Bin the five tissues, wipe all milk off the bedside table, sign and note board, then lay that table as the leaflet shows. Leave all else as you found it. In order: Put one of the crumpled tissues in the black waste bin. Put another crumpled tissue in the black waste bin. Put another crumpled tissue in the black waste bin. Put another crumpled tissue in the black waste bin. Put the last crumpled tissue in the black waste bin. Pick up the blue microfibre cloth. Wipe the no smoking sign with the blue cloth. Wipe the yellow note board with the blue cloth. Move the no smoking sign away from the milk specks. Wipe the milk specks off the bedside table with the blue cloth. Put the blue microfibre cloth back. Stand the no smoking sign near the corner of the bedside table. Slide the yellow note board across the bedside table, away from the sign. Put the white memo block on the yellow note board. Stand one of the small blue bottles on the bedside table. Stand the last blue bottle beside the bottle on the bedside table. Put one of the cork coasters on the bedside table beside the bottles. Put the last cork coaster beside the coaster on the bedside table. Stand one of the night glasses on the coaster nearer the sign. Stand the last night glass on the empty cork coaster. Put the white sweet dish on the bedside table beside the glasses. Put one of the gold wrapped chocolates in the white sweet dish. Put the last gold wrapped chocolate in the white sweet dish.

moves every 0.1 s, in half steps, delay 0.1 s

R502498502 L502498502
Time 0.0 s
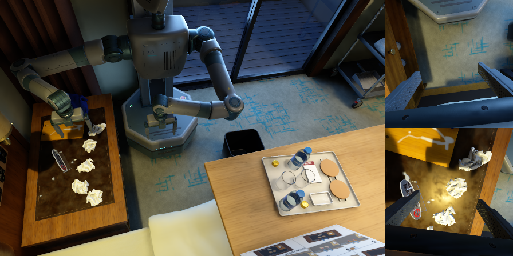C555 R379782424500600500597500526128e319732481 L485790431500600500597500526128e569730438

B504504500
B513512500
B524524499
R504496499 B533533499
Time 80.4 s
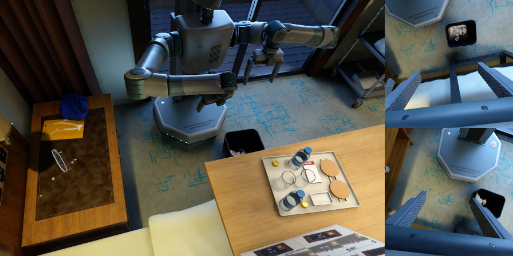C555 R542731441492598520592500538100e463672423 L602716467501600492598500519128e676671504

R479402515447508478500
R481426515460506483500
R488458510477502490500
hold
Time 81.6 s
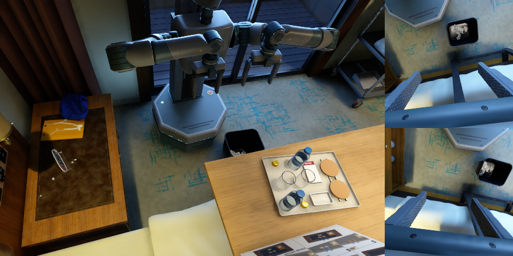C555 R531716442502600492596500529100e446659434 L595716461501600491599500514128e671671494

B510478445
B511475436
B512473429
B513471424
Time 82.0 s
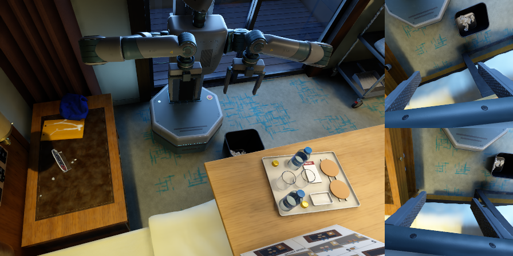C555 R502716436501600491599500511100e417659445 L568716444499600491600500496128e649671463

B513471422
B513471424
B513473428
B512475434
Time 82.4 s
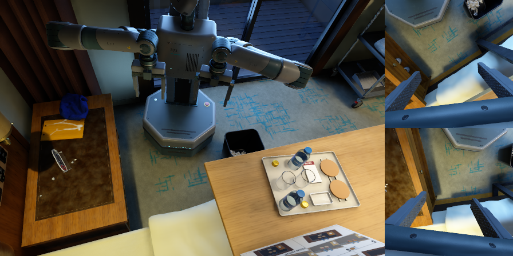C555 R465716437499600491599500489100e385659464 L532716430498600492597500474128e615671430

B510478442
B508482452
B506487465
B504492478
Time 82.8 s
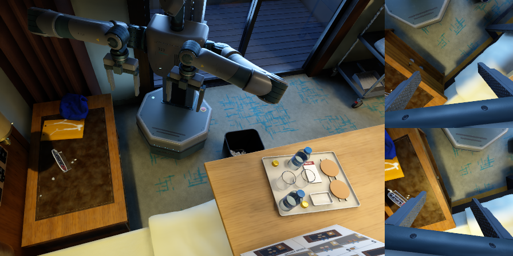C555 R442716443498600492597499475100e366659481 L506716426497600492592500460128e589671414

B503497490
B508503491
B519509482
B532513468
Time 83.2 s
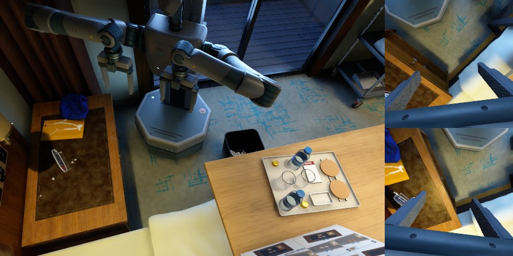C555 R438716442497600491596500471100e364659482 L502716422496600492590500456128e584671407

B542516458
B550519450
B554521446
B555521445
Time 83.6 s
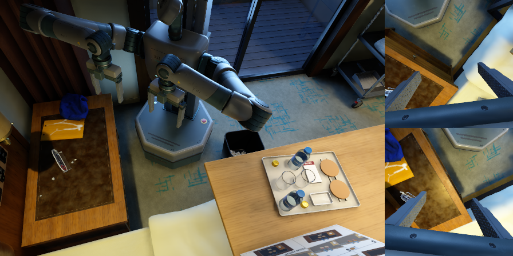C555 R426716429496600492591500458100e359659481 L487716401495600493583500444128e566671375

B552519448
B545517453
B536514462
B525510474
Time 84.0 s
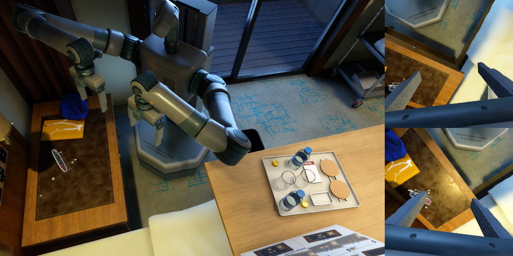C555 R414717420496600493585500447100e354659480 L471717384494600494575500434128e548671352

B513505487
B503502492
B500503485
B502507471
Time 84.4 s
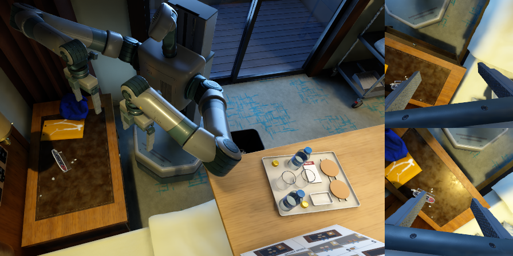C555 R411716420495600493582500442100e353659483 L465716382494600494572500430128e538671342

B504511458
B506514446
B507515437
B508517430
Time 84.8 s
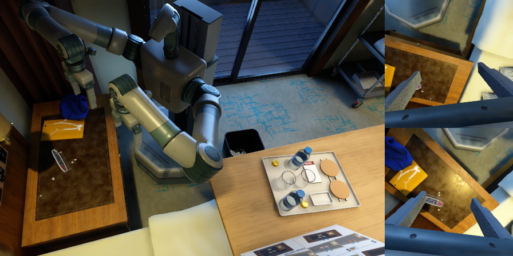C555 R404716429494600494572500431100e356659500 L452716383493600495560500420128e518671333

B508517425
B508518423
B508517424
B507517428
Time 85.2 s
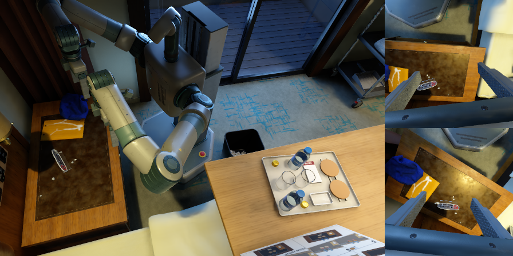C555 R397716445493600495555500416100e366659525 L433716389492600497541500409128e486671326

B506515435
B505513444
B505511454
B504508466
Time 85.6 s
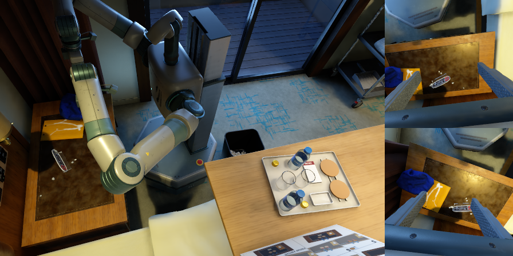C555 R394716457492600496541500409100e375659539 L422716396492600498526500404128e466671325

B502505480
hold
hold
hold
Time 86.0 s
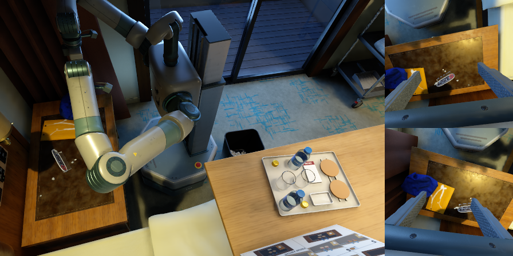C555 R394716461492600497536500407100e380659545 L418716399492600498522500402128e457671325

hold
hold
hold
hold
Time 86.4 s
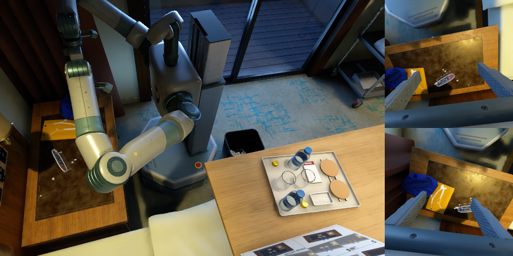C555 R394716461492600497536500407100e380659545 L418716399492600498522500402128e457671325

R491518506500506502500 L490502486500512502500e512502492
R476542512499512506505 L479506470499526504500e524506482
R458574521496520509500 L462510449499542506500e528526470
R444596527496526513507 L451514434501554508500e527548464
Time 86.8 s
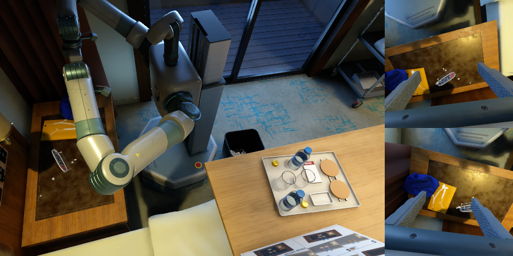C555 R390722463489599497531500405105e379662547 L415717394490599499509500400128e460672323

R435614535495532515500 L442518425500562510500
R430622540497534516504 L441518422500566510500
R429626546497536518500 L441518422500566512500
R428626550497536518500 L441518422502566511500
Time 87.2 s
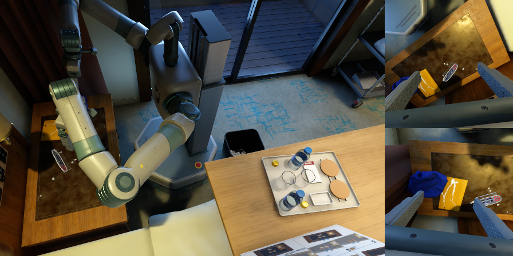C555 R378743469480598498512501401113e376673554 L404720382485599505472501404128e464683316

R429626555499536518500e484574534 L441518420504566511500
R431624557499534518500e487576528 L443518423504566511500
R434624561501534518500e489574527 L444518425504564511500
R438622564501534518500e491578527 L449516430505562509500
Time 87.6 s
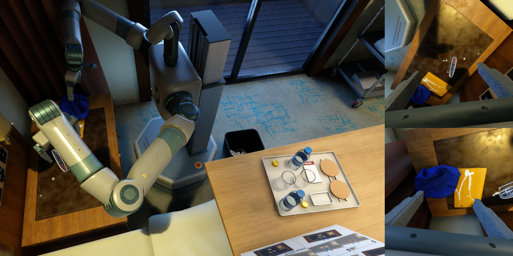C555 R366765479470595503490500400113e374686560 L393724368484598515437501422128e466693312

R442614565501532516500e494574521 L458512442503550507500
R449604560501530514500e495568517 L469508456503538507500
R461582550502524513500 L482504476501522504500
R471560538503518509500
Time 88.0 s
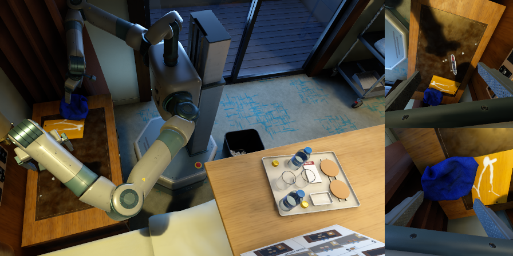C555 R357784489463592510473500404113e373698564 L387726360485597522419501441128e466697312

R484532522
L502498502498500502500
R499502504 L502498502
hold
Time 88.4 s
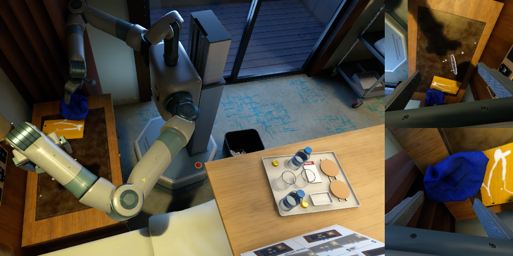C555 R355788492462591513468500405113e373701564 L387726360485597521419500442128e466697312

hold
hold
hold
L500496502
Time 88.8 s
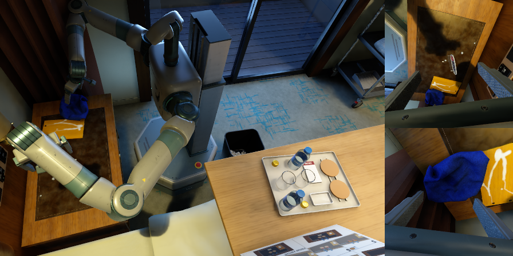C555 R355788492462591513469500405113e373701564 L387726360485597521419500442128e466697312

R502500502
hold
hold
hold
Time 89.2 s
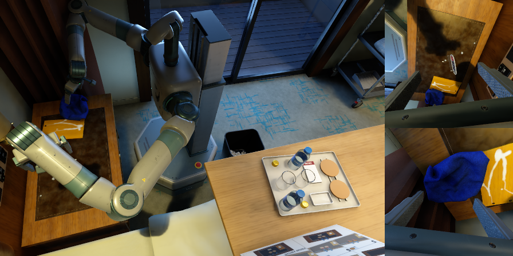C555 R355788492462591513469500405113e373701564 L386726360485597521419500442128e466697312

hold
hold
hold
R494524499500500502493
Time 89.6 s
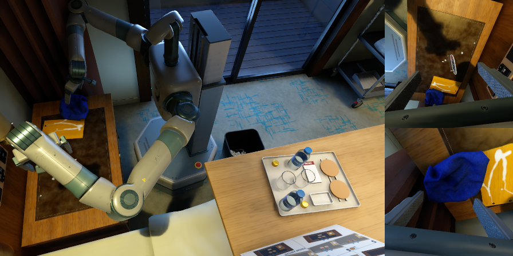C555 R355788492462591513469500405113e373701564 L386726360485597521419500442128e466697312

R484552497500500502482
R476584496
R470602495500500500495e486552475
R472602497
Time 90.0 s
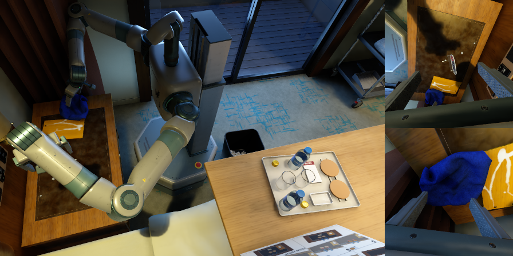C555 R352800491461591513468500405090e371708562 L387726359485597521419500442128e466697312

R476592500
R481576505498500500500
R487564506
R493542507
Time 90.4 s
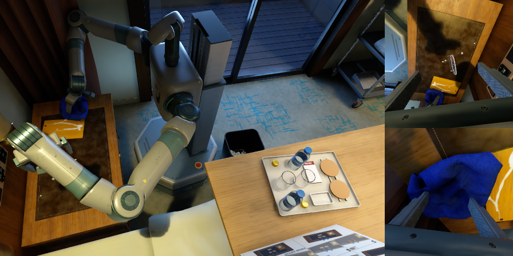C555 R348815492462592513468501405090e370716559 L386726360485597521419500442128e465697312

hold
R498504500500500502490
R498502500498500502490
R498502500498500502490
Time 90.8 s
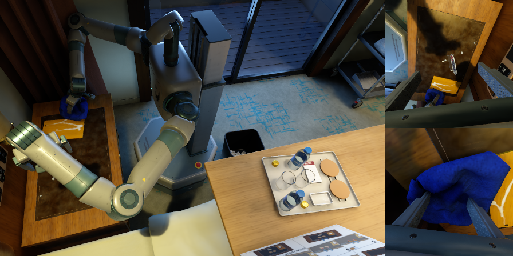C555 R348816492462591514468501405080e370717558 L386726360485597521419500442128e465697312

R498502498496500501490
R500502498498500502490
R500502498498500502490
R500502498498500502490
